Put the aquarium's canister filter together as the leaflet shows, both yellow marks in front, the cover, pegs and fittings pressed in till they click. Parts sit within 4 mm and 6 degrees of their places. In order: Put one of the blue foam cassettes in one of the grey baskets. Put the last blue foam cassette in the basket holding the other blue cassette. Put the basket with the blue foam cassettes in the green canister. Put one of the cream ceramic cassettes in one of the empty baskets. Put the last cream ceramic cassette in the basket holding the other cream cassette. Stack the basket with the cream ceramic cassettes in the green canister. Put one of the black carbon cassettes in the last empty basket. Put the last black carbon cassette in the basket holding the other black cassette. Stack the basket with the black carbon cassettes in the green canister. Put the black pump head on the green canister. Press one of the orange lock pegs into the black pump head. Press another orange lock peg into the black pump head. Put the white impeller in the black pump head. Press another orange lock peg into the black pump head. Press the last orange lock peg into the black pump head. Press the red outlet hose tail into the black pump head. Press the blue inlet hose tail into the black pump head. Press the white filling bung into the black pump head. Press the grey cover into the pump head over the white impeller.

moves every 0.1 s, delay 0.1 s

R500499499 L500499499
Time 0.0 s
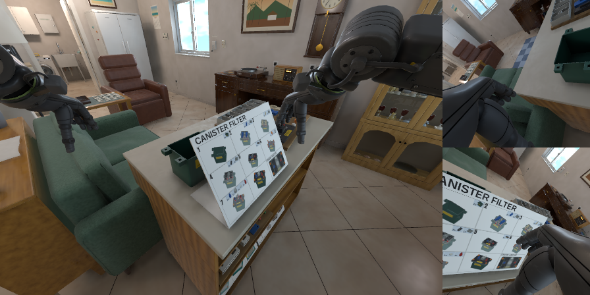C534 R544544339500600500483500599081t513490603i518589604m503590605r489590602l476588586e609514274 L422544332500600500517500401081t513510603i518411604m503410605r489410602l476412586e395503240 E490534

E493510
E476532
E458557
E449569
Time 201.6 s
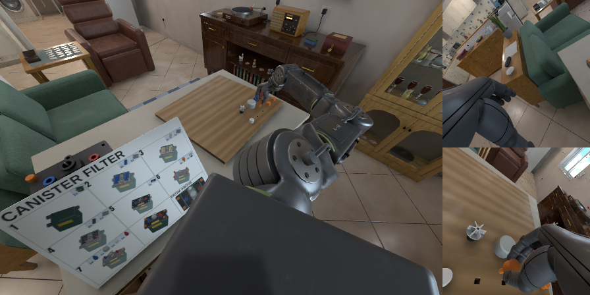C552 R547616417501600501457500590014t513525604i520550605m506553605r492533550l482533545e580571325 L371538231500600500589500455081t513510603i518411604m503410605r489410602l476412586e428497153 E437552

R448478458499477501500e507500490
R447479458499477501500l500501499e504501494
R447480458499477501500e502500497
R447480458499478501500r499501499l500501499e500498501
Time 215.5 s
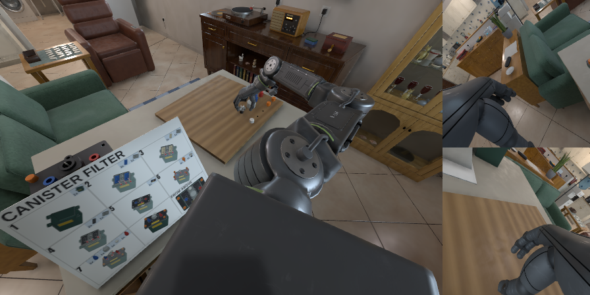C552 R528615400500600500400500509042t513512605i520567605m505567605r492534556l482533550e578563332 L371538231500600500589500455081t513510603i518411604m503410605r489410602l476412586e429497154 E437552

B498497503
B492487510
R502499499 B485474521
B479462530
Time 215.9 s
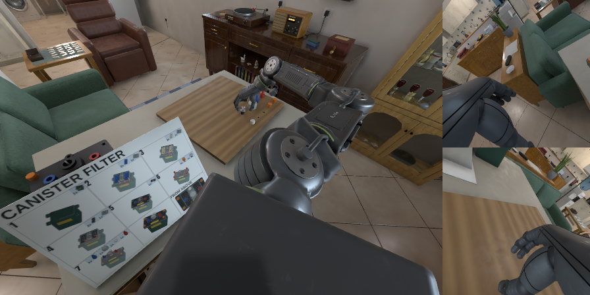C552 R529614400500600501400500509042t513512605i520567605m505567605r492534556l482533550e580563333 L372539231501600500589499454081t513510603i518411604m503410605r489410602l476412586e431497155 E437552

B474455536
B473452538
B475455536
B479462530
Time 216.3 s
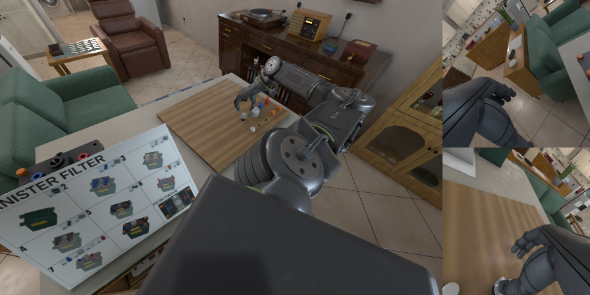C552 R528615399499600500400499509042t513512605i520567605m505567605r492534556l482533550e576563331 L371538231500600500589500455081t513510603i518411604m503410605r489410602l476412586e427497153 E437552

B484473522
B492487511
hold
hold
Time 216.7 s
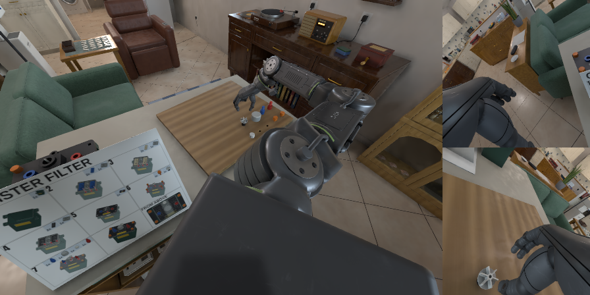C552 R528615399500600500400500509042t513512605i520567605m505567605r492534556l482533550e577563330 L371538230500600500589500455081t513510603i518411604m503410605r489410602l476412586e427497152 E437552

hold
hold
hold
hold
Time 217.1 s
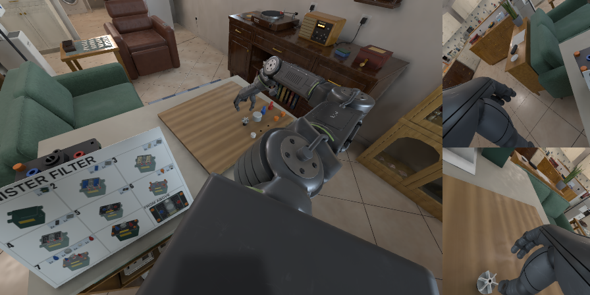C552 R528615399500600500400500509042t513512605i520567605m505567605r492534556l482533550e578563331 L371538231500600500589500455081t513510603i518411604m503410605r489410602l476412586e429497153 E437552

hold
hold
hold
hold
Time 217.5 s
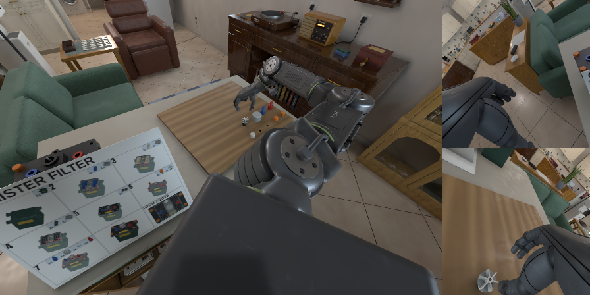C552 R528615400500600500400500509042t513512605i520567605m505567605r492534556l482533550e578563332 L371538231500600500589500455081t513510603i518411604m503410605r489410602l476412586e429497154 E437552

hold
hold
R503509498
R505519498
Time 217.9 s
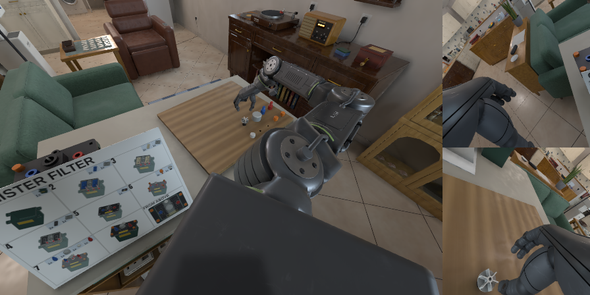C552 R528616400500600500400500509042t513512605i520567605m505567605r492534556l482533550e577564332 L371538231500600500589500455081t513510603i518411604m503410605r489410602l476412586e428497153 E437552

R506528499
R506532499
R504528499
R503522499
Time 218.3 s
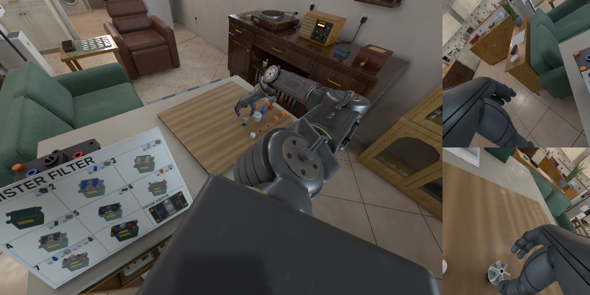C552 R530626400500600500400500509042t513512605i520567605m505567605r492534556l482533550e576566332 L371538231500600500589500455081t513510603i518411604m503410605r489410602l476412586e428497153 E437552

R501512498
hold
hold
hold
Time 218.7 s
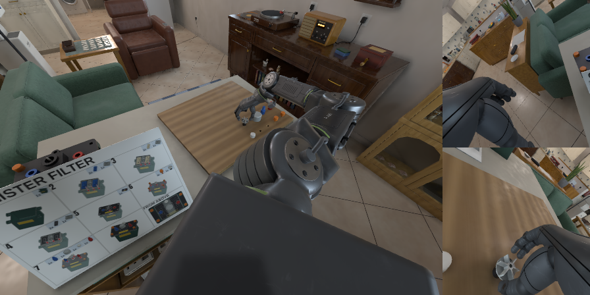C552 R530629399500600500400500509042t513512605i520567605m505567605r492534556l482533550e576567332 L371538231500600500589500455081t513510603i518411604m503410605r489410602l476412586e429497154 E437552

Rt500503500i500498500m500497500
Rt500505500i500495500m500495500
Rt500505500m500495500
Rt500505500i500496500m500495500
Rt500505500i500496500m500495500
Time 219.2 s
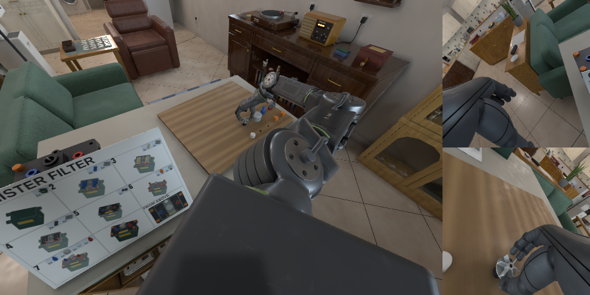C552 R530629399500600500400500509032t513517605i520562605m505561605r492534556l482533550e576567332 L371538231500600500589500455081t513510603i518411604m503410605r489410602l476412586e429497153 E437552

Rt500505500i500496500m500495500
Rt500505500i500496501m500495500
Rt500505500i500496501m500495500
Rt500505500i500495500m500494500
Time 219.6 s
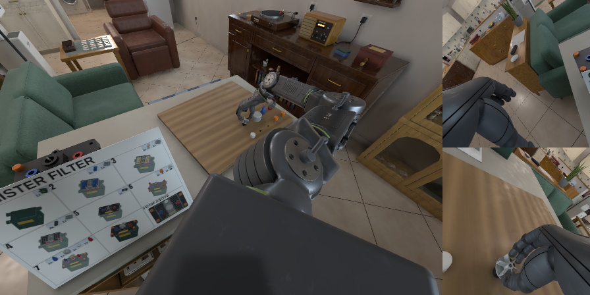C552 R530629399500600500400500509021t513523605i520557606m505555606r492534556l482533550e576567332 L371538231500600500589500455081t513510603i518411604m503410605r489410602l476412586e429497153 E437552

Rt500505500i500493500m500494500
Rt500506500i500493500m500494500
Rt500506500i500494500m500494500
Rt500501499i500498499m500494499
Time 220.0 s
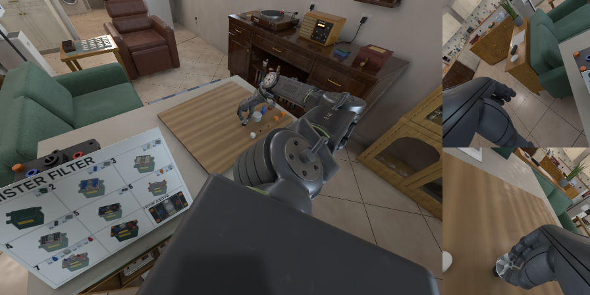C552 R530629399500600500400500509011t513527605i520551606m505549606r492534556l482533550e576567332 L371538231500600500589500455081t513510603i518411604m503410605r489410602l476412586e429497153 E437552

Rt501507497i499495498m500497498r500500499
Rt501514495i499493497m500496497r500500498l501500498
Ri499494498r500500497
R501498499
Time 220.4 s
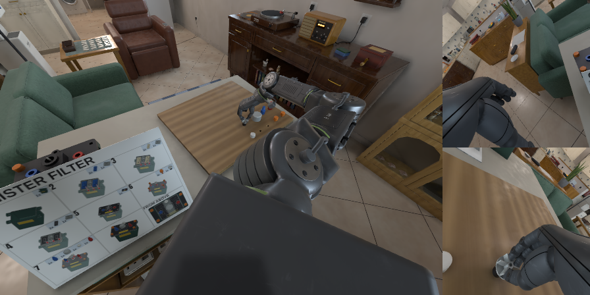C552 R530629399500600500400500509008t512528604i520549605m505548605r492534554l482533548e576567332 L371538231500600500589500455081t513510603i518411604m503410605r489410602l476412586e429497153 E437552

R500491499500499500500t501511497r500500498l501500498
R499482498m499495498r500500498
R495469496
R488460492r500500498l500500498
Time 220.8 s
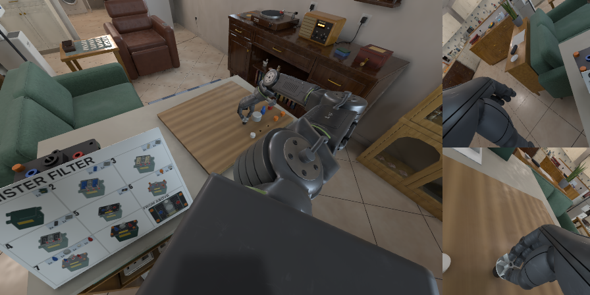C552 R530624399500600500400500508008t512528604i520549605m505548605r492533552l483533547e577565332 L371538231500600500589500455081t513510603i518411604m503410605r489410602l476412586e429497153 E437552

R475458485500499500500
R462461479t502513496i499494498m500494497r500500498l500500498
R451469474500498500500t502514496i499493498m500493497r500500498
R445477471t502516494i499492497m500493496r500501498l500501499e497494505
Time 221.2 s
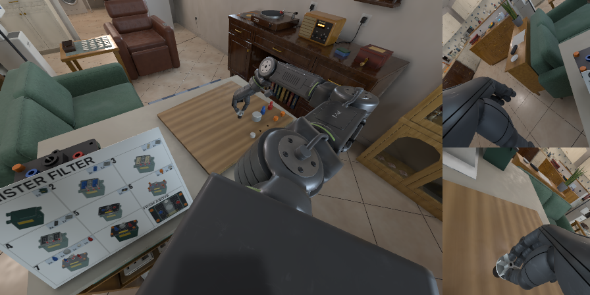C552 R519611394500600501400500507008t512529604i520550605m505548605r492533549l482533544e579561331 L371538231500600500589500455081t513510603i518411604m503410605r489410602l476412586e428497154 E437552

R443483469l500501499e494497507
R442485468499498501500
R442486467t502515495r500501499l500501499
R441487467500498501500
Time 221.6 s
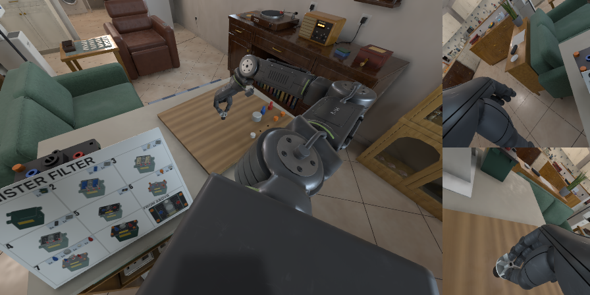C552 R499606383501600500400501505007t513529604i520549605m505548605r492534548l482534543e576560334 L371538231500600500589500455081t513510603i518411604m503410605r489410602l476412586e429497153 E437552

R441488468
R441488468500498501500
R441488468r499501499
R441488467
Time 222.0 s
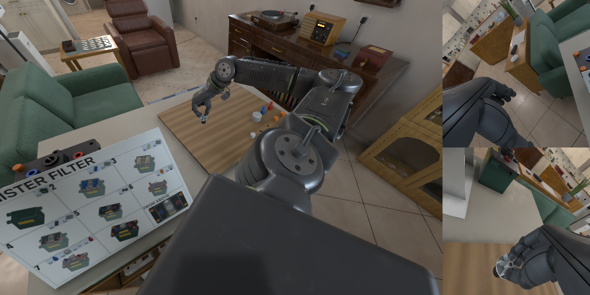C552 R479602373501600500400501503007t512529604i520549605m505548605r492535547l482535543e568555342 L371539231500600500589500455081t513510603i518411604m503410605r489410602l476412586e429497153 E437552

R441488468500499501500
R441487468500498501500
R441487468
R442488468
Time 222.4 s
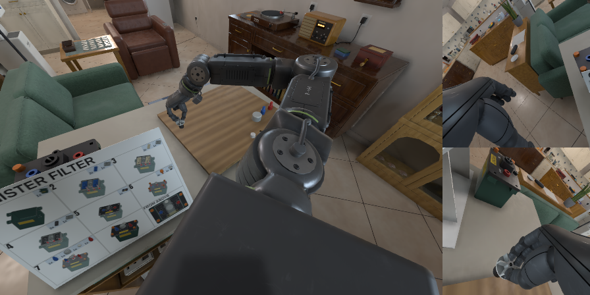C552 R458598363500600500400500502007t512529604i520549605m505548605r491536547l482535543e554551350 L371538231500600500589500455081t513510603i518411604m503410605r489410602l476412586e429497153 E437552

R442488468500499501500
R441487468500498501500
R441487468e440483512
R441487468e438480508
